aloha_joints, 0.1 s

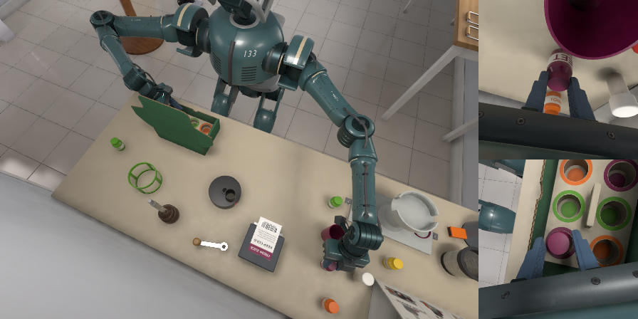R joints 97 70 -97 129 -64 71 -58, 307 -173 847, -19 46 -87, 93 37 0, 38. L joints 94 52 -98 40 96 -68 -1, 615 558 838, 34 6 -94, -20 98 -1, 28. Torso joints 253. Base. Camera 723 274 1612, -38 -15 -91, -40 92 1
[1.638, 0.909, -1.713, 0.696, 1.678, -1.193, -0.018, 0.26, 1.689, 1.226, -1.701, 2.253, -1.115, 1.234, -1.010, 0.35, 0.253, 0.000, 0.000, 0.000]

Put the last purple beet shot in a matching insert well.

[1.642, 0.909, -1.712, 0.697, 1.676, -1.197, -0.019, 0.22, 1.692, 1.227, -1.697, 2.253, -1.111, 1.238, -1.008, 0.35, 0.253, 0.000, 0.000, 0.000]
